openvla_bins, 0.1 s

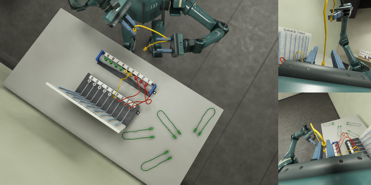R -20 -253 692, 66 52 55, -56 82 -10, 13. L 95 -232 835, -98 3 -21, -6 -99 12, 45. Base. Camera 1187, 0 -13 -99

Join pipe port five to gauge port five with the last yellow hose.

128 128 128 128 128 128 0 134 128 130 130 134 125 104 128 128 128
